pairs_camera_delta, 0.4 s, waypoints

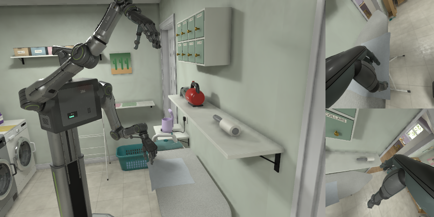R -76 -297 1036, 4 97 26, 81 12 -57, 114, tips 18 -13 147, 25 124 148, 5 125 149, -15 125 145, -33 123 122. L -103 382 1610, 3 96 28, -59 -21 78, 41, tips 18 -15 148, 18 -97 149, 7 -52 88, -12 -48 79, -26 -47 71. Camera 1710, -5 -97 -26

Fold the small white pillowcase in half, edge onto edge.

R: position x=+0 y=+1 z=-1 | L: position x=-22 y=-16 z=+64 rotation rx=-25.3 ry=+5.8 rz=-16.8 thumb thumb_x=+0 thumb_y=+0 thumb_z=+0 middle middle_x=+0 middle_y=+0 middle_z=+1 ring ring_x=+0 ring_y=+0 ring_z=+0 little little_x=+0 little_y=+1 little_z=-1
